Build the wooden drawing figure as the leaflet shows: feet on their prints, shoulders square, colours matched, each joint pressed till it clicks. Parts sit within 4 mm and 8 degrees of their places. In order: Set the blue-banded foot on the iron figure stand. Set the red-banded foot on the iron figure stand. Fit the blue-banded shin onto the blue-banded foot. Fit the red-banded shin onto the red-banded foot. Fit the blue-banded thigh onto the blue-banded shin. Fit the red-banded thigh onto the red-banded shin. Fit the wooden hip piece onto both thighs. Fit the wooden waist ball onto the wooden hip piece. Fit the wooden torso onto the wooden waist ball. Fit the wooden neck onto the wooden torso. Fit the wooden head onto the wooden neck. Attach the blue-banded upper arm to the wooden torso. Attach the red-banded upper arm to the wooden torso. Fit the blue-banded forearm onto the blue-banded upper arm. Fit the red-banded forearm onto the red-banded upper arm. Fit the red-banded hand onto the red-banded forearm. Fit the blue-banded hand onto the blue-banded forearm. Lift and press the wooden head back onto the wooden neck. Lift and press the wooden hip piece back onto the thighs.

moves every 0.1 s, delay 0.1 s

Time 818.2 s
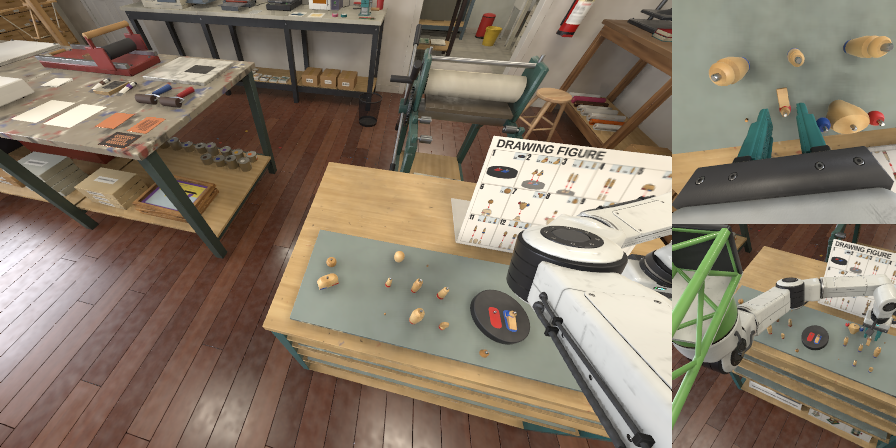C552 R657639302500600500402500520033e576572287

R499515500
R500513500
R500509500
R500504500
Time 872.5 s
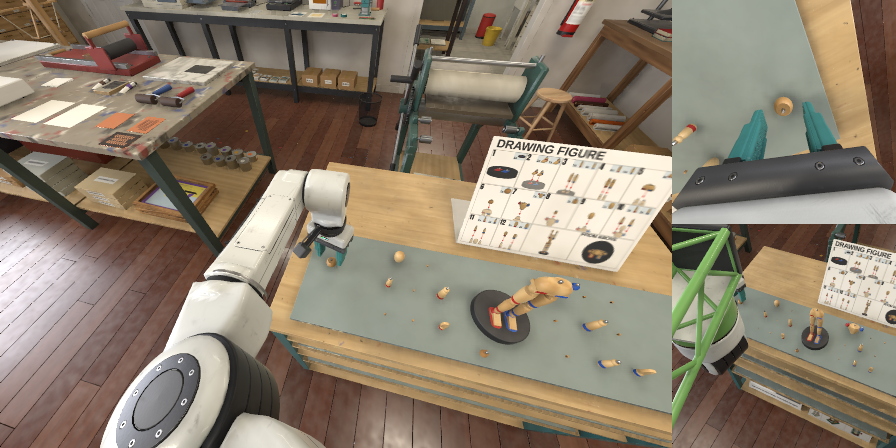C552 R501636329500600500412500547048e478563251

R501515500
R501516500
R501514500e502503501
R500511499
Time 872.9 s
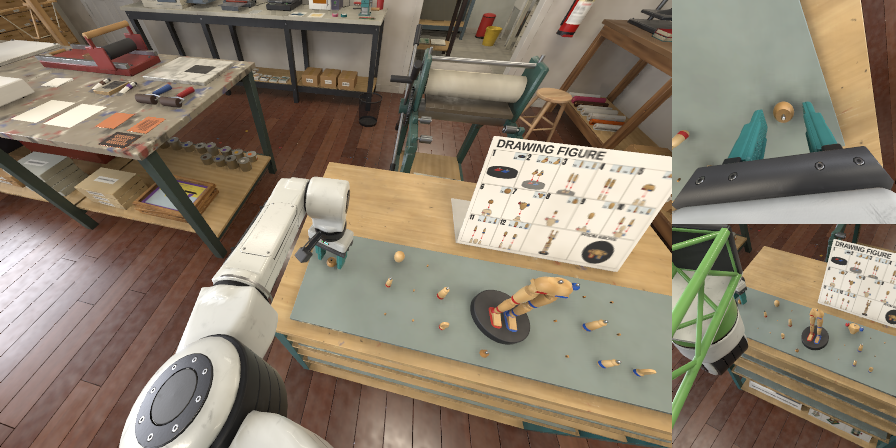C552 R501642329500600500412500547048e479566251

R500507499
hold
R500500500
hold
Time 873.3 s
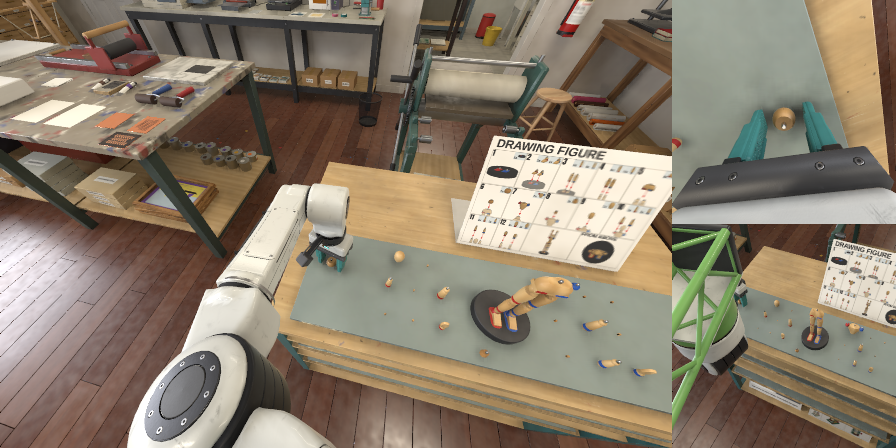C552 R501645329500600500412500547048e480567251

hold
R501500500500500500460
R500500500500500500460
R500499500500500500460
R500499500500500500460
R500499500500500500464
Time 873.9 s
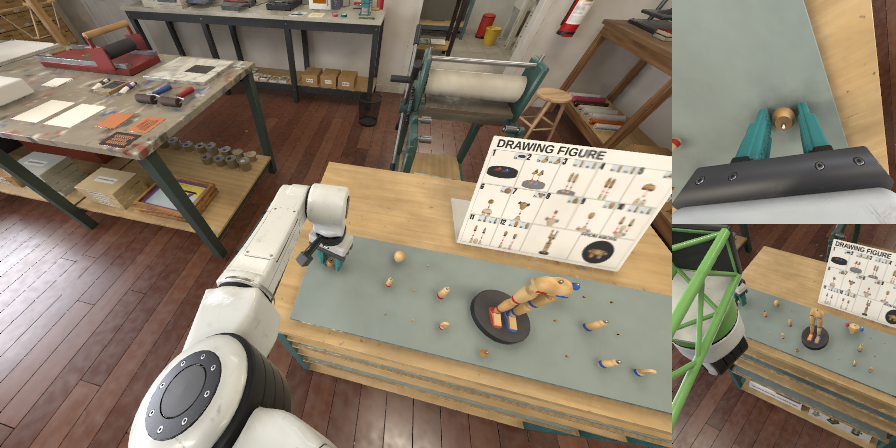C552 R501645329500600500412500547027e480567252

hold
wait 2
R501496499
R502487499
R508479497500502500500
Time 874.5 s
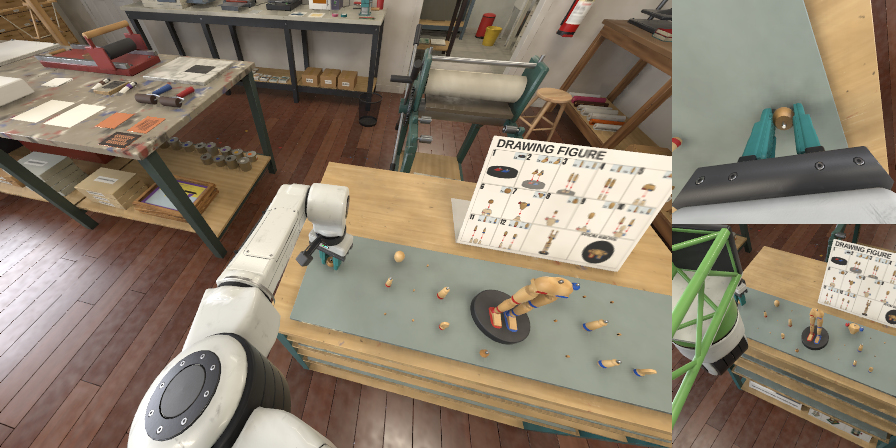C552 R501644329500600500412500547026e479566251

R520475493500505500500
R533474488500509500500
R542474485500513500500e497488503
R546475483500516500500e499488506
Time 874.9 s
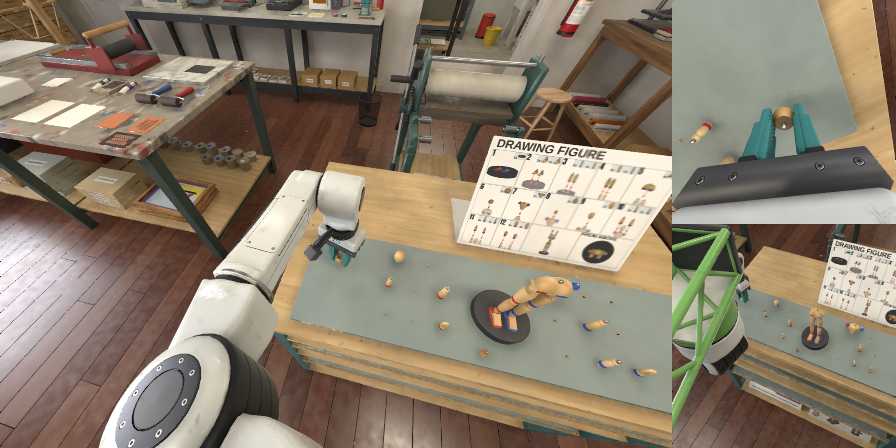C552 R511633325500600500417499555026e477561251

R548477483499518500500e502489510
R546479484499519500500e505491513
R543480485499519500500e506491514
R539480486500519499500e506491513
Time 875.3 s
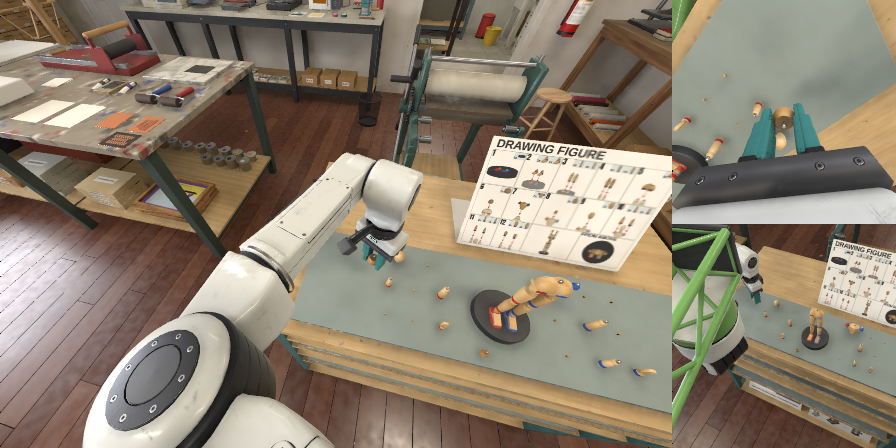C552 R531624318499600500434499575026e479557256

R537480487500520499500e507489515
R535481487499519500500
R535481487499519500500
R535480488500520500500
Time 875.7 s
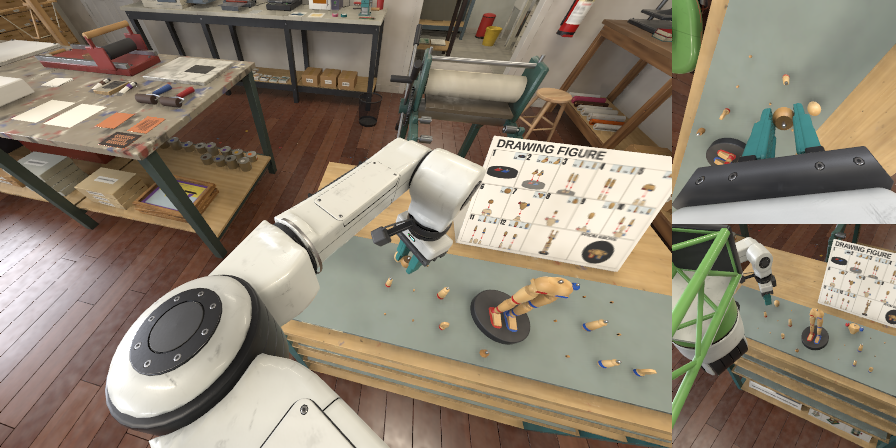C552 R547615313500600500458500591026e482553263

R535480487500520500500
R536479487500519500500
R537478486500519500500
R541477486500519500500e522485525
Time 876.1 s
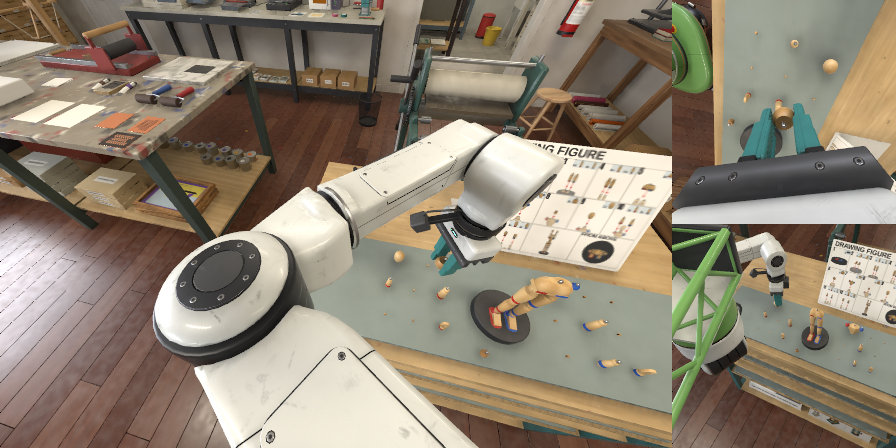C552 R562607307499600500486500599026e489548272

R545476485500518500500e528484528
R547475483499516500500e533485529
R548476482499514500500
R547478483500511500500
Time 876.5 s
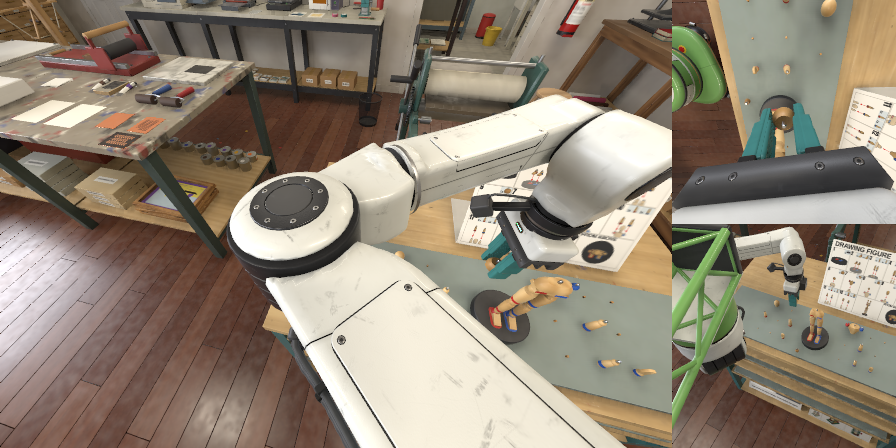C552 R581596300499600500512500599026e503542284

R543481484500508499500
R534488487500505499500
R523497492
R513501496
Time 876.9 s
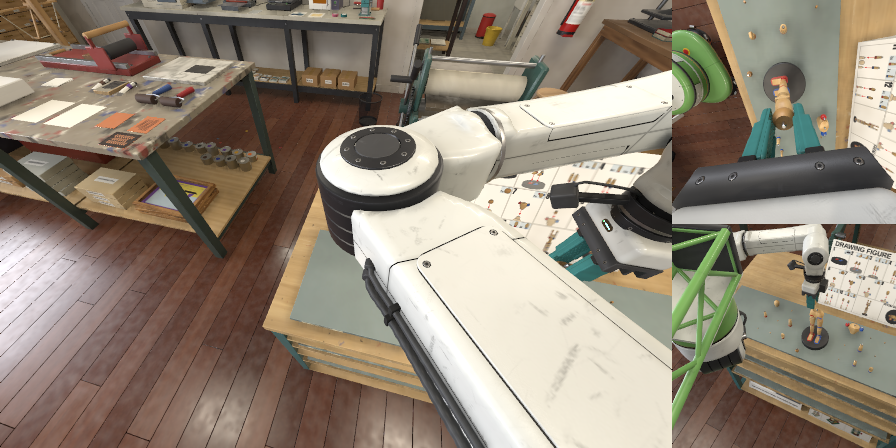C552 R597590294500600500522500597026e517540291

hold
hold
hold
R501506499
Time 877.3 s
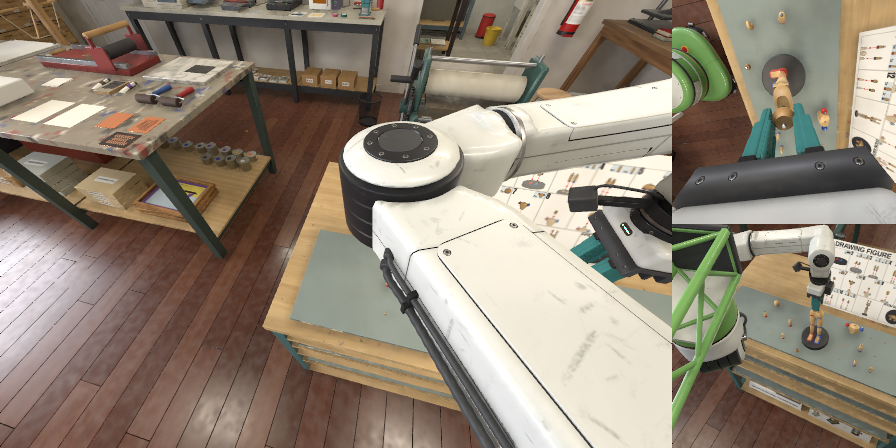C552 R600590294500600500522500598026e518540292

R501511499e501503500
R501511499
R501507500499500499500
R500507500
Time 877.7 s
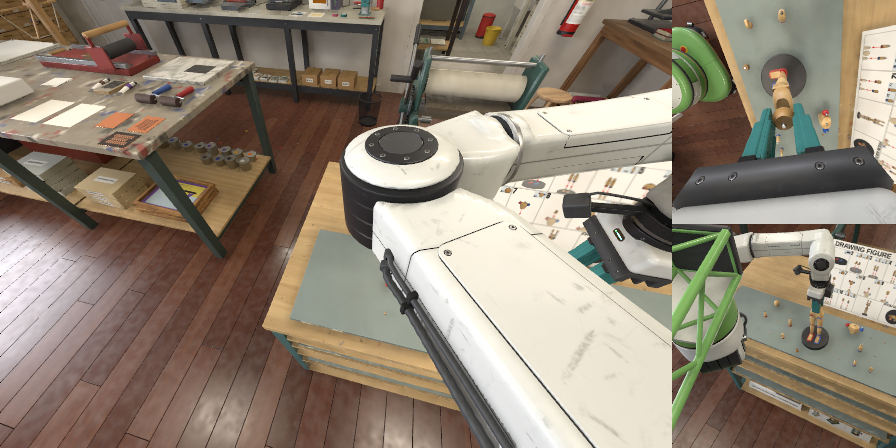C552 R600594293500600500522500598026e518542292

R499507500500500500500
R500506500
R501505500
hold
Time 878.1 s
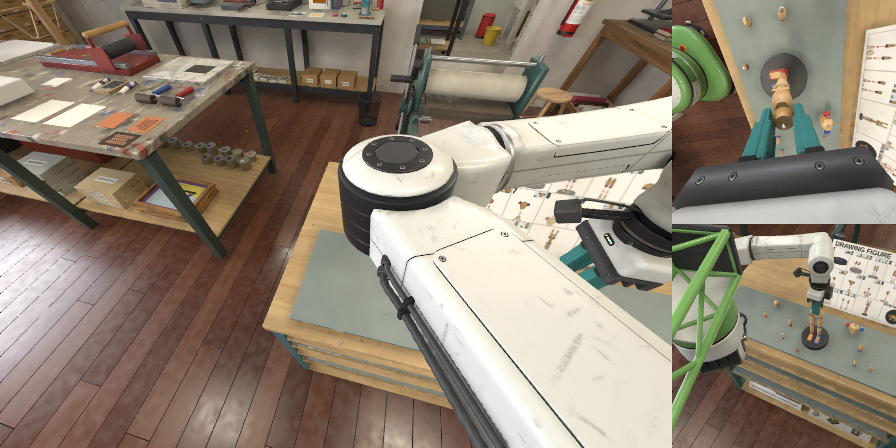C552 R600596294500600500522500598026e518543291

hold
R500501500
R500499500
hold
hold
R500498500500500500526
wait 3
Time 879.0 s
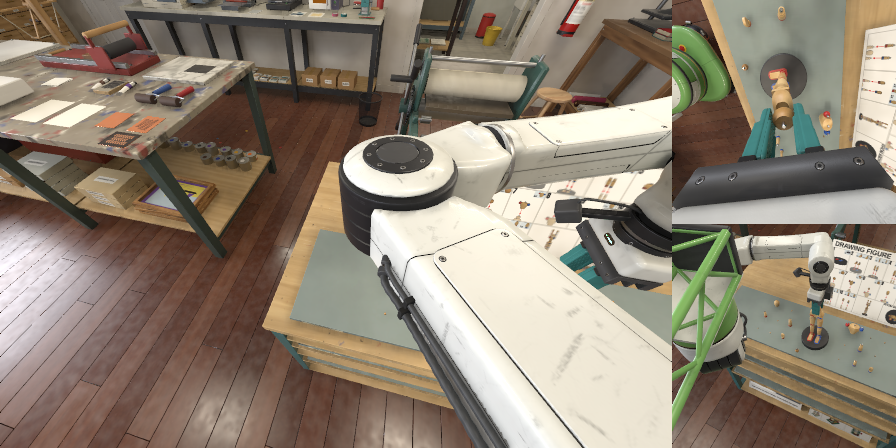C552 R600596294500600500522500597027e517543291

hold
hold
hold
hold
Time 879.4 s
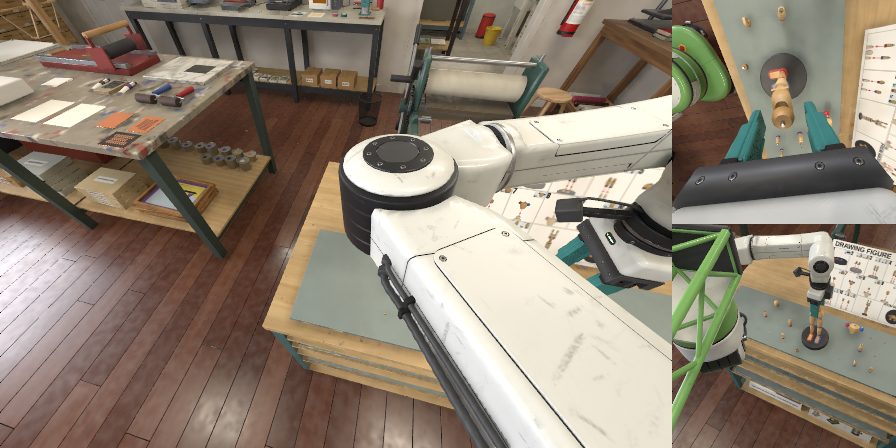C552 R600595294500600500522500598052e518543291

R500496500
R500488500
R504483499
R510484497
R520492497
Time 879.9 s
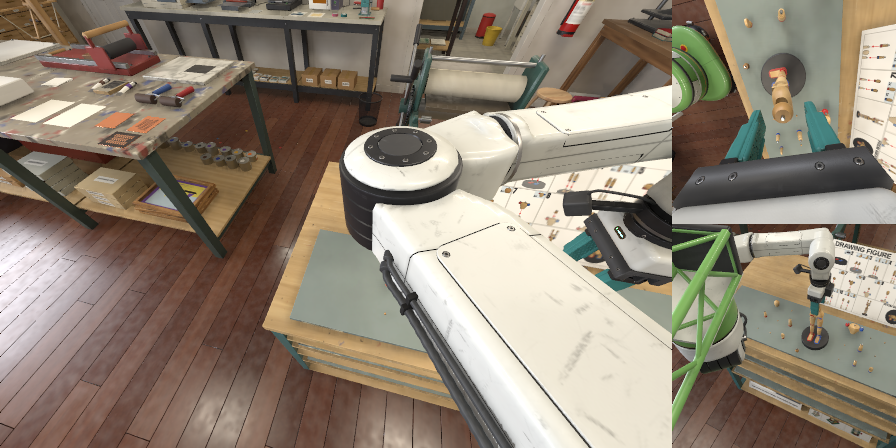C552 R601590294500600500522500597052e520540293

R531504498e530499510
R538517504e537506510
R537529512e536511508
R534537518
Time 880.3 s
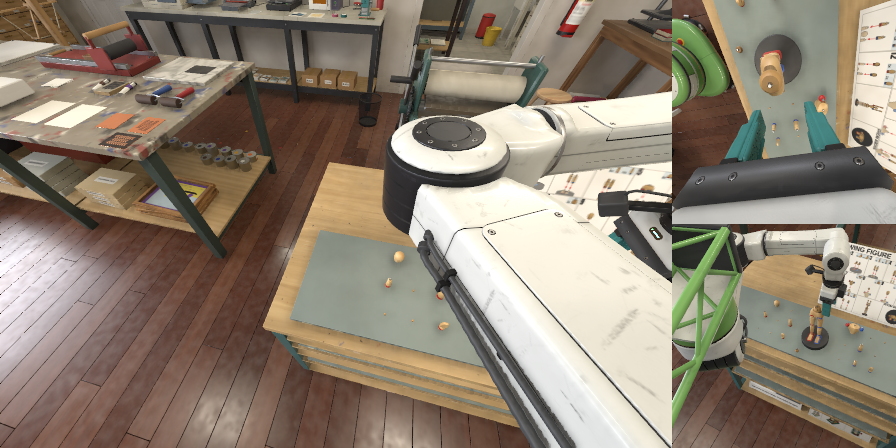C552 R614595294500600499522501597052e534543297

R531539521501499500500
R531540521
R533539521
R532539519
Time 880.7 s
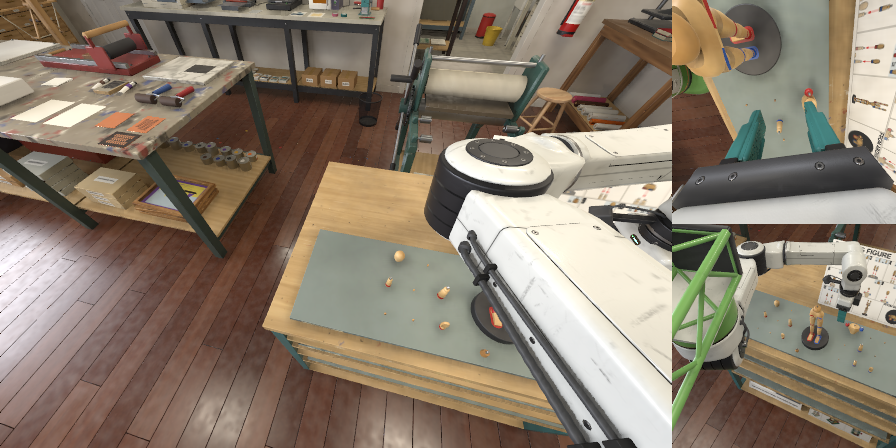C552 R628611303499600500521501598052e548550297

R528538518e531517496
R521534515e524513496
R512527509
R505518503
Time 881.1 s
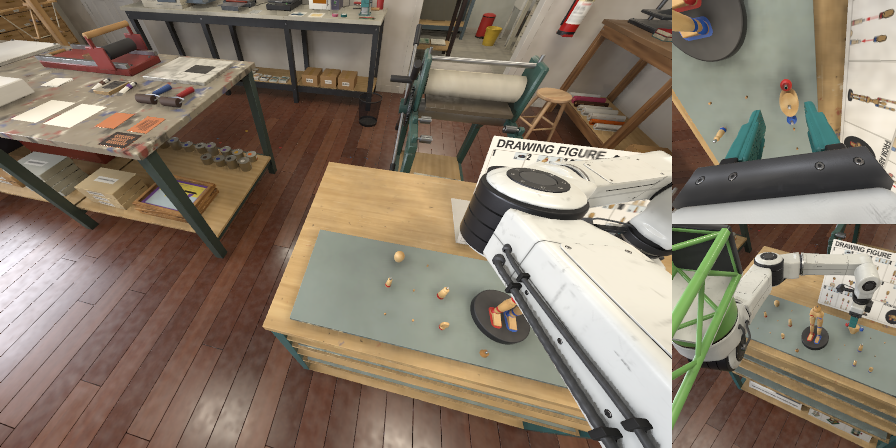C552 R639626310499600500521500598052e559557296

R501507501
R500501501
hold
hold
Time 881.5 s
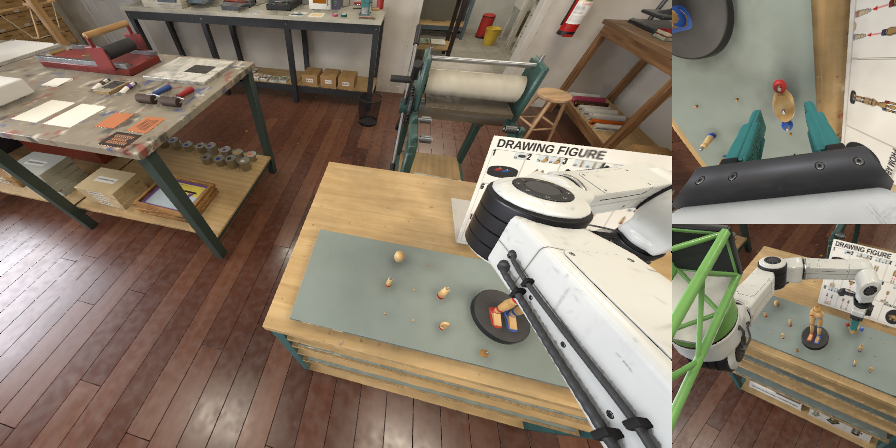C552 R639629310500600500521500598052e559558295

R500505500
R500512499
R500516499500501500500
R500516500
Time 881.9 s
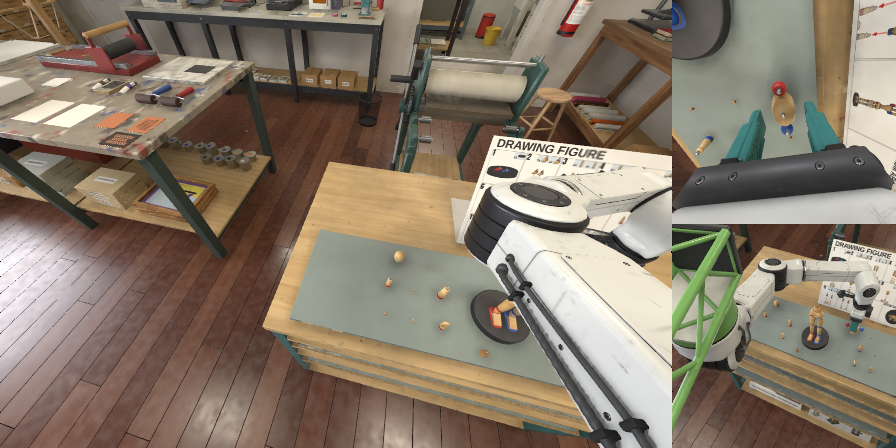C552 R639634310500600500522500598052e560560294

R500515500
R500514499
R500511499
R500507500
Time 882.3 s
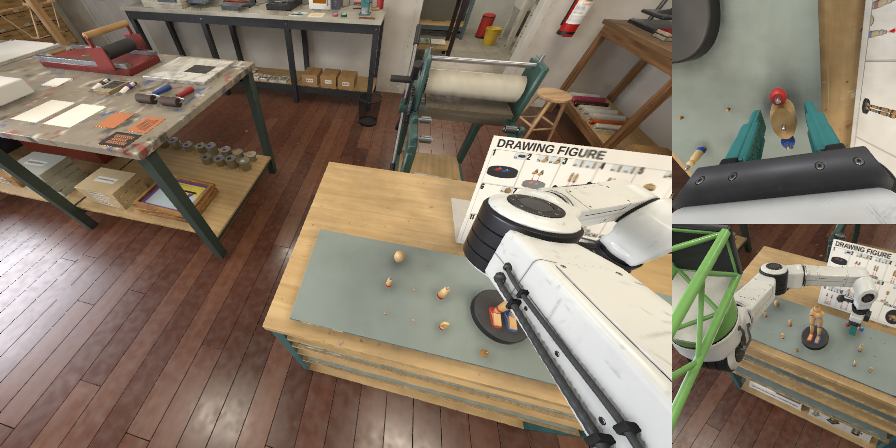C552 R639640310500600500522500598052e560564293

R500503500
hold
hold
R500500500500500500460
R500500500500500500460
